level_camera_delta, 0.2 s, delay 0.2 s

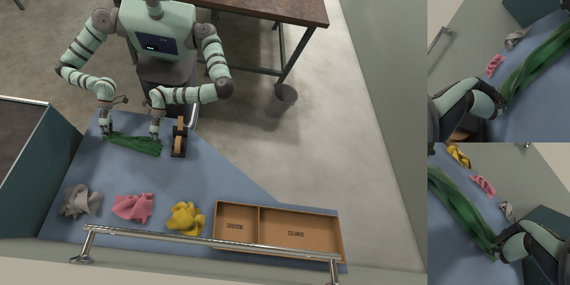R -396 851 442, -3 97 -23, -11 -23 -97, 0, tips 13 35 103, 18 47 105, 3 46 104. L -180 849 418, 2 97 -24, 11 24 97, 0, tips 13 -37 103, 17 -48 105, 3 -43 104. Base. Camera 875, 10 90 43, 99 -11 0

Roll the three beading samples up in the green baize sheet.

R500499498502500499510t500493501i500504500m500505501 L499498497502501500508t499508502i500497501m500493501
